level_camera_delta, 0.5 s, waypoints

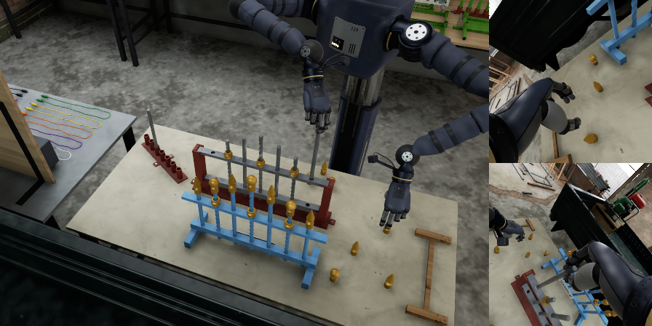R 218 815 956, 1 100 -9, 15 -9 -99, 5, tips 14 36 124, 23 55 125, 6 58 125, -10 43 56, -22 41 51. L 456 1109 835, 0 100 1, 31 0 95, 40, tips 15 -19 124, 24 -74 125, 6 -74 125, -10 -40 66, -21 -39 59. Base. Camera 1252, -1 71 70, 100 1 0

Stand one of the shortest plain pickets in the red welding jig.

R502512501500500500495t502511496i499494498m500493497r500500500l501500501 L500500500t500500500i500501500m500501500r500500500l500500500 B500500500
